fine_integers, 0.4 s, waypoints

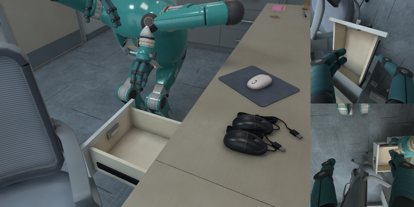R 434 67 437, 0 0 -100, 0 100 0, 126, tips 0 -75 146, 12 74 147, -12 74 147. L 492 258 227, 48 1 -88, -86 -21 -47, 75, tips 0 46 146, 12 -46 147, -12 -45 147. Camera 1180 753 740, -69 -43 -58, -49 87 -6
43414,6712,43697,20,31395,24,12610,0,-7490,14558,1151,7363,14674,-1152,7363,14674,49159,25784,22679,-21580,17397,-5387,7462,0,4617,14555,1151,-4567,14686,-1152,-4543,14679

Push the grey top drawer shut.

43408,6714,43694,21,31398,34,12610,0,-7487,14560,1152,7360,14675,-1151,7360,14675,52756,16607,14844,-19410,19288,-6273,7474,0,4686,14552,1151,-4601,14686,-1152,-4604,14672
